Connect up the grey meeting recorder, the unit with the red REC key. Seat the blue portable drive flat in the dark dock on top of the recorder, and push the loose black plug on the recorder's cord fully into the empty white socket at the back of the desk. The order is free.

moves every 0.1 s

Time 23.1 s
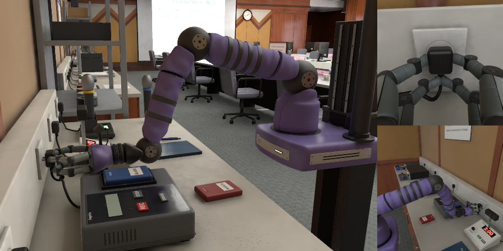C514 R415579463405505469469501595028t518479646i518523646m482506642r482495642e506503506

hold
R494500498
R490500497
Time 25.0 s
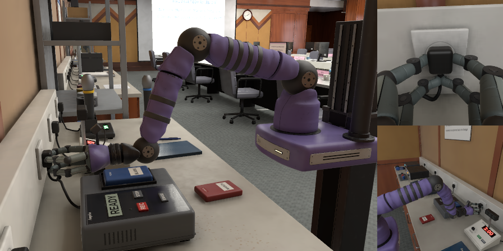C514 R413579463405505469469501595031t518477646i518524646m482507641r482493641e506503505

R501500499t500485501i500513500m500532505r500468505
R502499499t500485501i500515501m500527504r500467504
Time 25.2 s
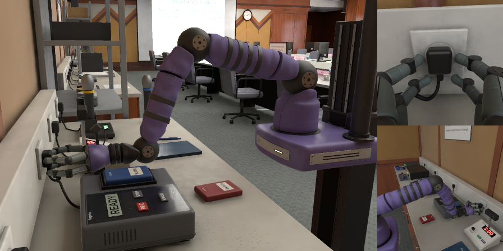C514 R413579463405505469469501595049t518466647i518532646m482530647r482473646e506503505

R509493502t500494500i500508500m500511500r500474500
R516484506500500499500i500502500m500502500r500482499
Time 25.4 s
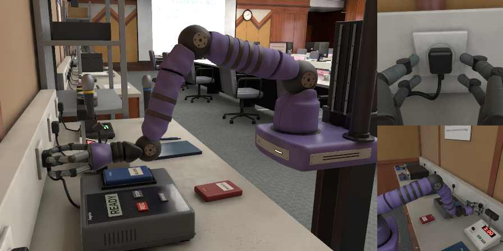C514 R415577463405506469469501595058t518462647i518537646m482536646r482457646e507501505

R521473510502500495500t500502500r500494500
R523466512503500491500r500507501
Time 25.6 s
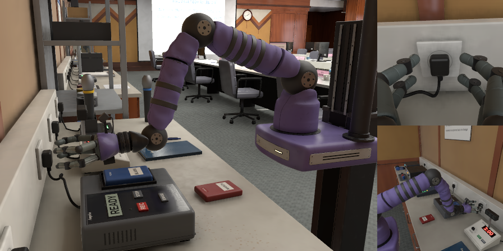C514 R420571466406511469469500595057t518464647i518536646m482536647r482453646e509493507

R523463512504501488500r500511501
R522464511504501487500
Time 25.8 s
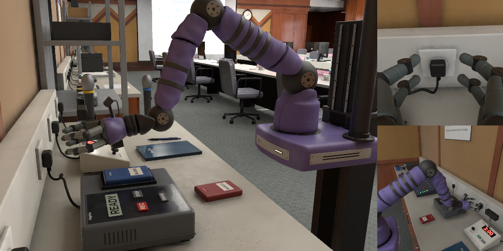C514 R425563468407521470469500595056t518464647i518536646m482536647r482461647e515480510

R518470509504500489500r500505500
R513478508503500492500
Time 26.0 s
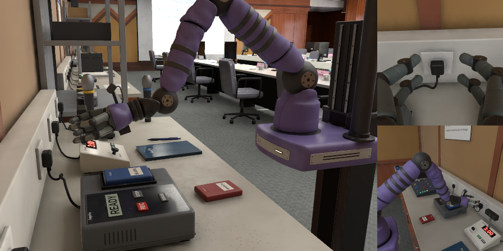C514 R429557470409528470469500595056t518464647i518536646m482536647r482463647e522470512

R506489504
R502496501500500498500
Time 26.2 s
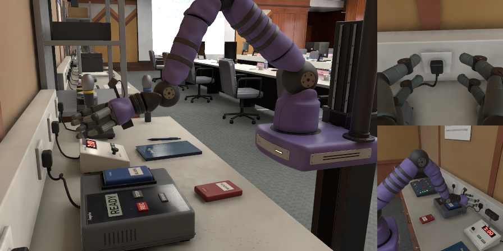C514 R430555471409530471469500595056t518464647i518536646m482536647r482464647e525467513

R500500500500500499500
hold
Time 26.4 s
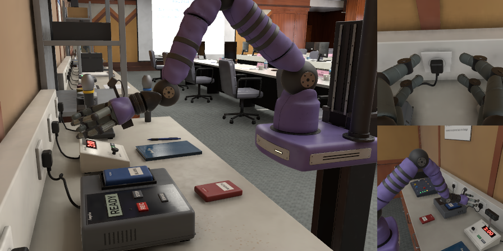C514 R430555471410531471469500595056t518464647i518536646m482536647r482464647e525466514

hold
hold
R499499500
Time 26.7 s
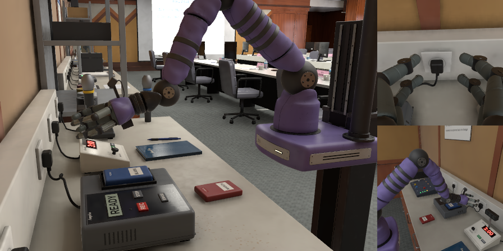C514 R430555471410531471469500595056t518464647i518536646m482536647r482464647e525466514

R498499500
hold
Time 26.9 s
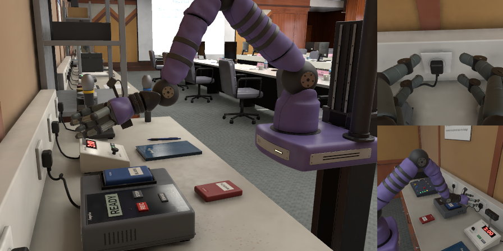C514 R429555471410531471469500595056t518464647i518536646m482536647r482464647e525466514

hold
hold
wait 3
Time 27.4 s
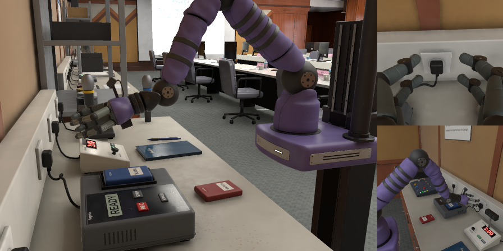C514 R429555471410531471469500595056t518464647i518536646m482536647r482464647e525466514

hold
hold
R500500501
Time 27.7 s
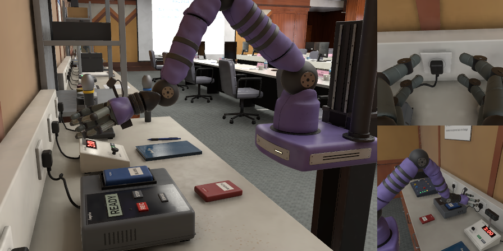C514 R429555471410531471469500595056t518464647i518536646m482536647r482464647e525466514

hold
R500500500
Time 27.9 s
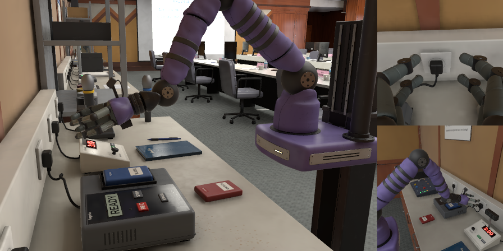C514 R429555471410531471469500595056t518464647i518536646m482536647r482464647e525467514

hold
hold
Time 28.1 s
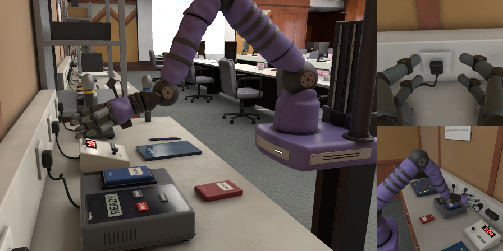C514 R429555471410531471469500595056t518464647i518536646m482536647r482464647e525467514

hold
hold
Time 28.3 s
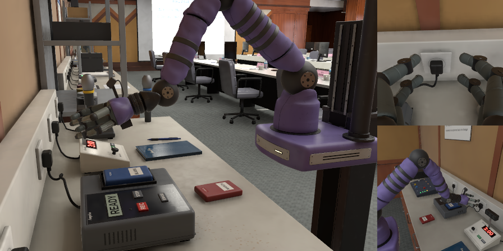C514 R429555471410531471469500595056t518464647i518536646m482536647r482464647e525467514

done
